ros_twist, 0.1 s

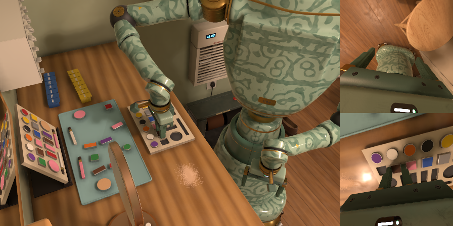R 343 -325 825, -1 0 -100, -71 -71 1, 25. L 346 59 686, 0 0 -100, 0 -100 0, 110. Base. Camera 1029 -32 1651, -67 -25 -70, -36 93 1

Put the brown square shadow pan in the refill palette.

right_twist: {linear: {x: 0.000, y: 0.000, z: 0.000}, angular: {x: 0.00, y: 0.00, z: 0.00}}
right_gripper: {position: 0.040}
left_twist: {linear: {x: 0.000, y: 0.000, z: 0.000}, angular: {x: 0.00, y: 0.00, z: 0.00}}
left_gripper: {position: 0.110}
cmd_vel: {linear: {x: 0.000, y: 0.000}, angular: {z: 0.00}}
